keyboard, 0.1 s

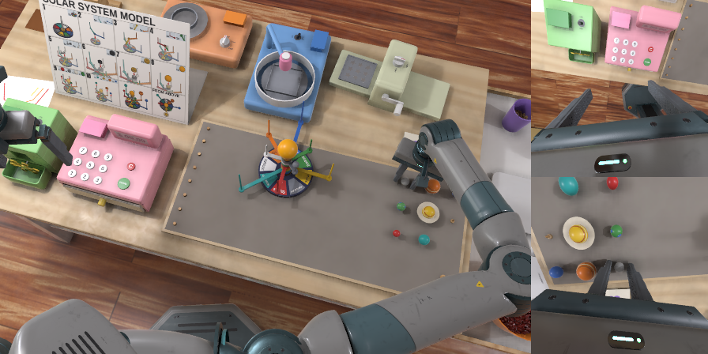R 371 1148 450, 0 100 1, -89 -1 47, 37. L -494 873 390, 0 100 0, 100 0 4, 128. Base. Camera 1177, -1 93 37, 100 1 0

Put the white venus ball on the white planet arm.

R> x37
